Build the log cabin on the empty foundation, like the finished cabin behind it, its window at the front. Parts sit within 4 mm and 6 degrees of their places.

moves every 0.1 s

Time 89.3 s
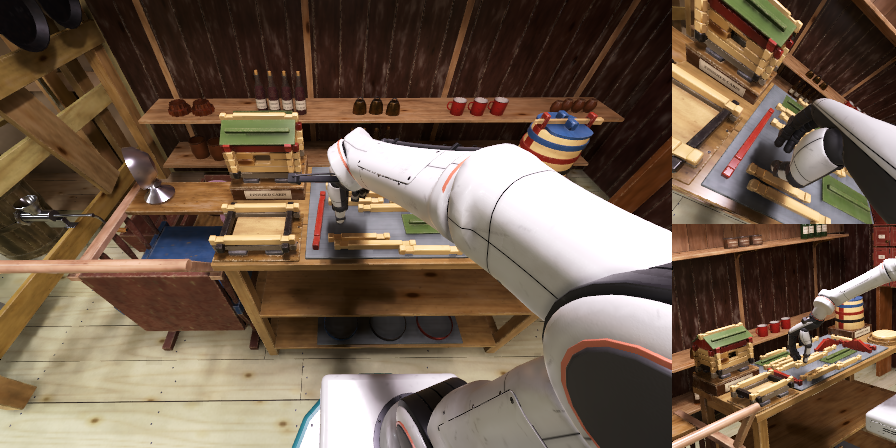C548 R507633380499600500501500600025t522543677i534590678m509590678r486557593l470555584e539530257

R555503485
R553503486
R554503485
R554503485
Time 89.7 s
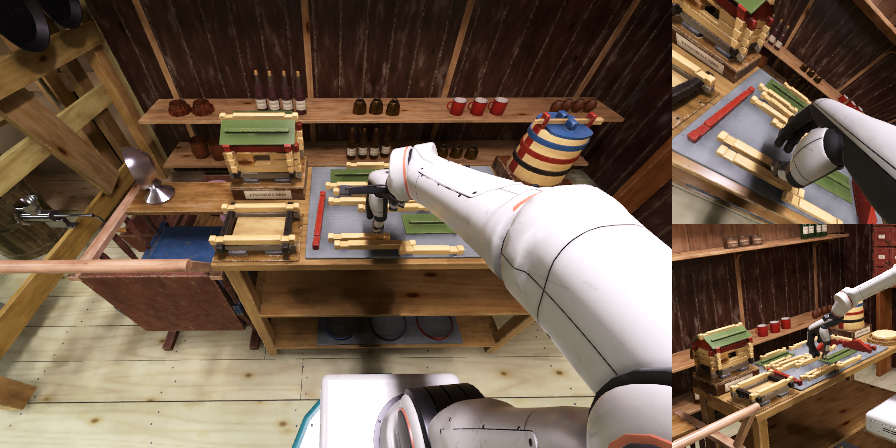C548 R529634373498600500501500600025t522543677i534590678m509590678r486557593l470555584e539531246

R554504485
R554504486499500498500
R554504486
R551504486
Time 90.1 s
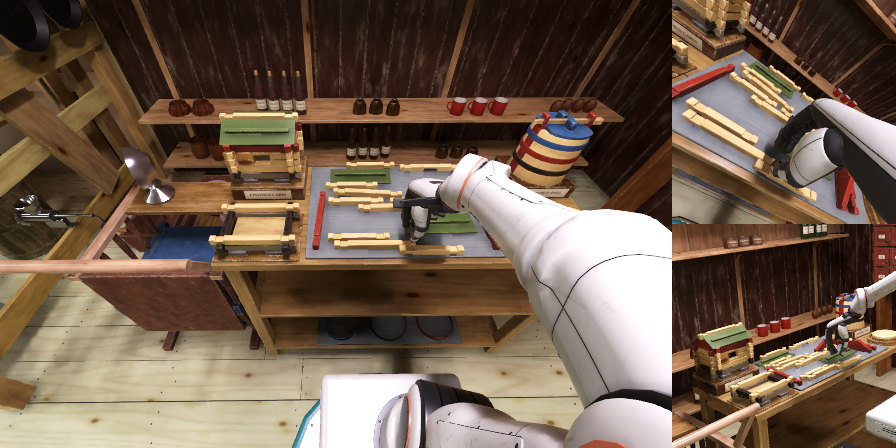C548 R552636367499600500501500600025t522543677i534590678m509590678r486557593l470555584e534532242

R543506488
R531509491
R521511495
R510507498
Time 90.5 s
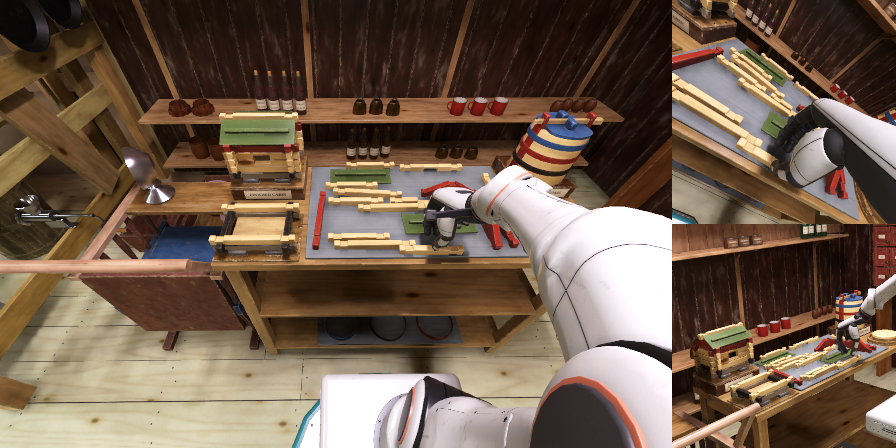C548 R564640363499600499501501600025t522543677i534590678m509590678r486557593l470555584e531532245

hold
hold
hold
hold
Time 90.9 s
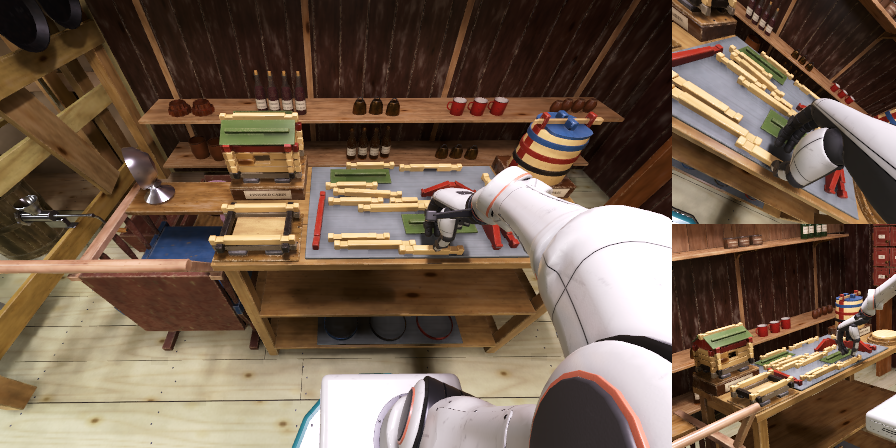C548 R565640363500600499501501600025t522543677i534590678m509590678r486557593l470555584e532532246

hold
R499500500
hold
R500500500
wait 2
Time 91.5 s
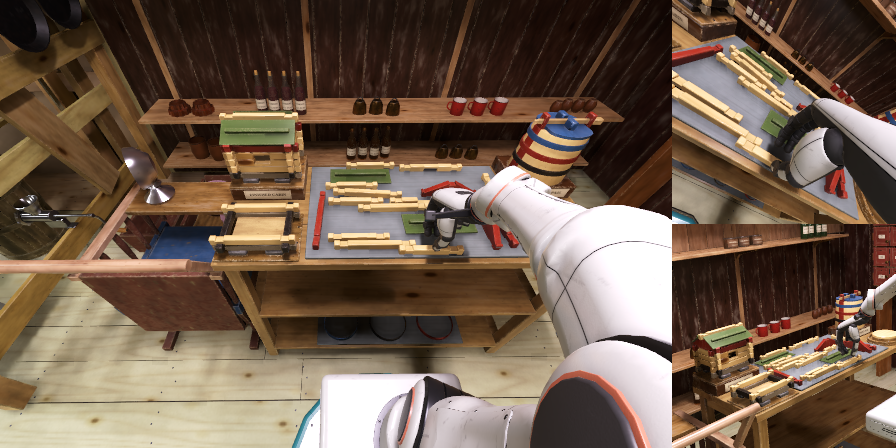C548 R564640364500600499501501600025t522543677i534590678m509590678r486557593l470555584e532532246

R500507500
R500514500500499500500
R500517500
R501515500
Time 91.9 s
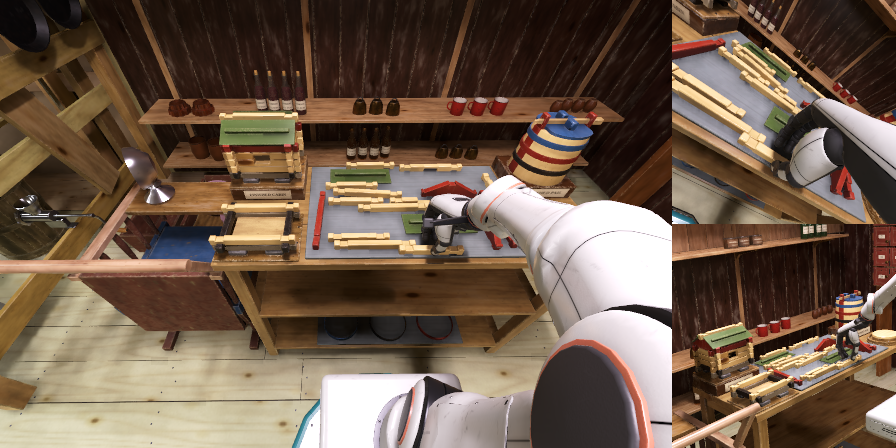C548 R564646364500600499500501600025t522543677i534590678m509590678r486557593l470555584e533531248

R500514500
R500512499
R500507499
hold
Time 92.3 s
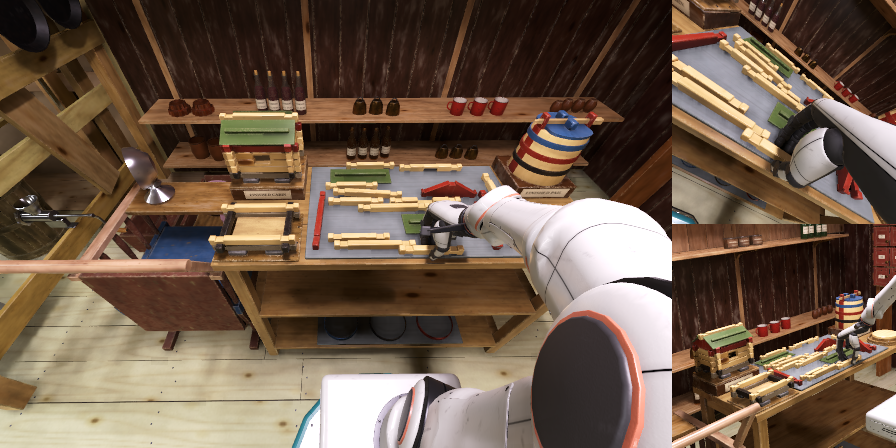C548 R564650364500600499500501600025t522543677i534590678m509590678r486557593l470555584e534531251

hold
Rt500503500i500497500m500498500
R500500500t500505500i500494500m500495500
Rt500505500i500494500
Rt500505500i500494500m500495500
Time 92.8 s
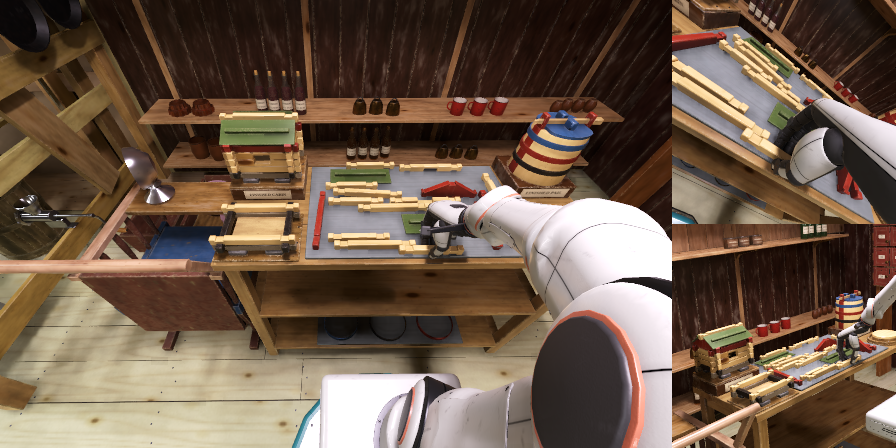C548 R564650364500600499500501600018t522547677i534586678m509587678r486557593l470555584e534531251

Rt499500500i500499500m500495500
Rt500501499i499498499m500500499
Rt501509497i499495498m500498498r500500499l501501499
Rt502517495i499492497m500495497r500500496l501501496
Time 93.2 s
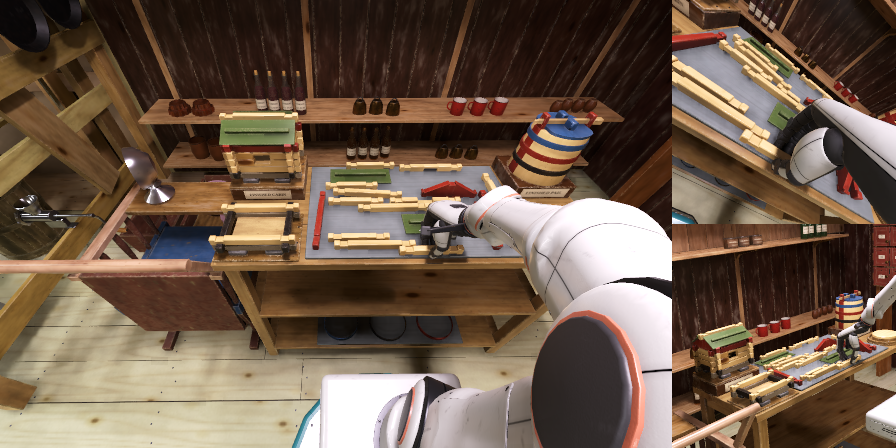C548 R564650364500600499500501600015t521548677i534583678m509585677r486557593l470555584e534531251

Rt502520494i498490497m500492497
Rr500500496l501501496
Rm499492497r500500496l501501497
Rr500500496l500501497
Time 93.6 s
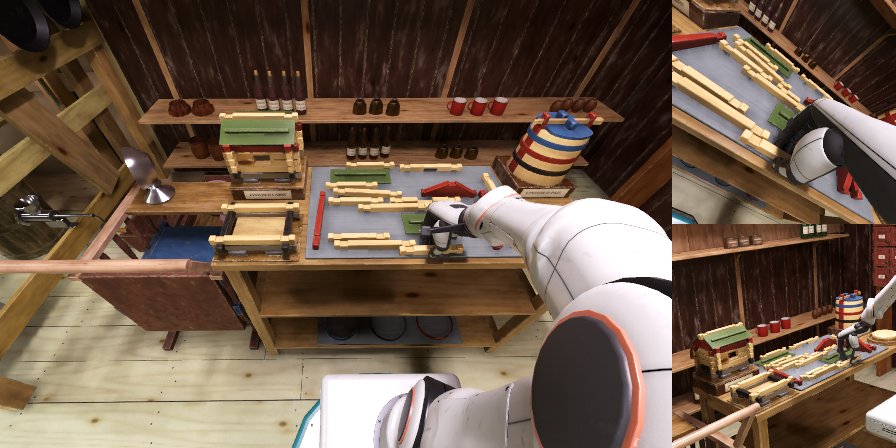C548 R564650364500600499500501600013t521549676i533583678m509584677r486557589l470557580e534531251

Rr500501496l500500497
Rr500501496l500501497
hold
R500498500r499501496l500501497
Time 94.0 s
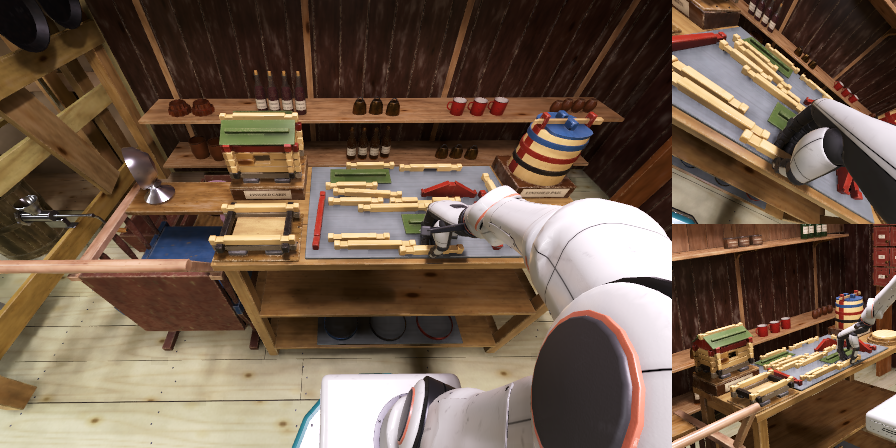C548 R564650364500600499500501600013t521549676i533583678m509584677r486558583l470558575e534531251

R500489500
R498479500
R484476502500499500500r500502498l500501499
R468479504500498500500
